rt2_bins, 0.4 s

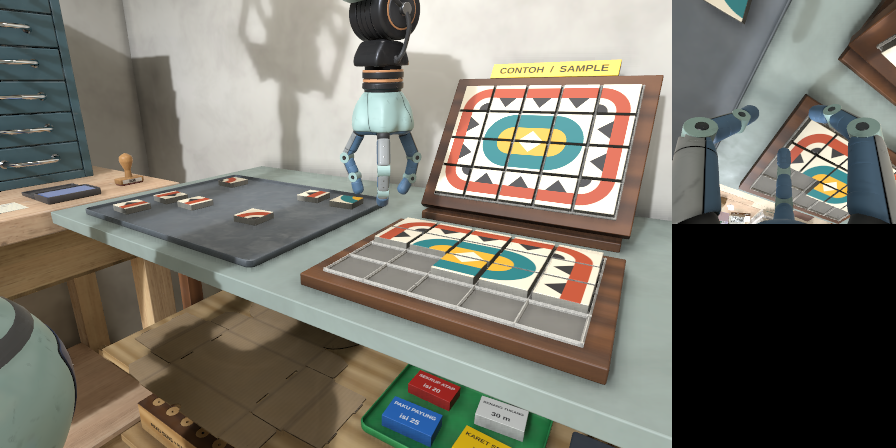R 505 -173 72, 4 2 -100, 2 -100 -2, 65, tips 0 -41 147, 35 20 147, -35 20 147. Base. Camera -68 -480 229, 78 54 -31, 56 -83 -1

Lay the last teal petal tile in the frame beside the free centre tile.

0 173 188 120 127 133 133 138 128 128 128 128 128 128 128 128 128 128 128 128
